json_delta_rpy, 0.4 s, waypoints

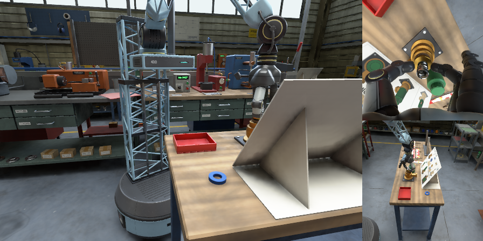R 751 76 116, 0 0 -100, -38 92 -1, 36, tips 0 -30 159, 30 101 174, 0 29 160, -30 101 174. Camera 1103 -518 287, -78 55 -29, 57 82 0

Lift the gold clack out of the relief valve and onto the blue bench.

{"arm": {"position": {"x": 0.2, "y": 0.6, "z": 42.4}, "grip": 0.14, "thumb": {"thumb_x": 0.0, "thumb_y": 6.5, "thumb_z": -3.0}, "index": {"index_x": 0.0, "index_y": -2.1, "index_z": 1.2}, "middle": {"middle_x": 0.0, "middle_y": -9.6, "middle_z": -4.1}, "ring": {"ring_x": 0.0, "ring_y": -2.1, "ring_z": 1.2}}}
